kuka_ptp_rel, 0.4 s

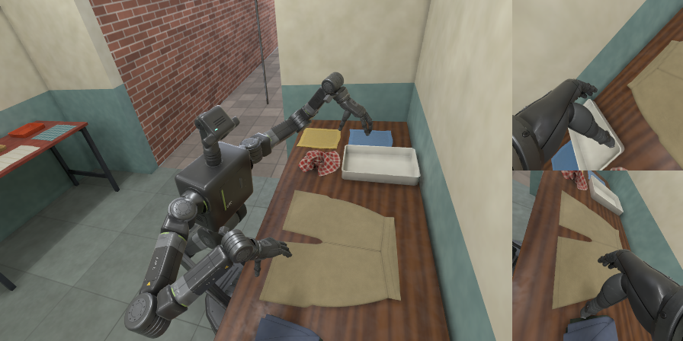R joints 66 65 -46 131 99 -73 -13, 344 -168 185, 4 1 -100, 27 96 2, 96, tips 15 -12 123, 21 106 124, 4 106 125, -13 107 122, -28 104 102. L joints 94 75 -40 96 82 -104 16, 421 462 377, 0 0 -100, -100 0 0, 96, tips 15 12 123, 21 -106 124, 4 -106 125, -13 -107 122, -28 -104 102. Torso joints 251. Base. Camera 708 -623 986, -50 64 -58, 83 53 -13

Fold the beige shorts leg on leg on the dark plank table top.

R: PTP_REL {A1 -0.26, A2 0.44, A3 0.05, A4 0.05, A5 1.06, A6 -0.34, A7 -0.07}
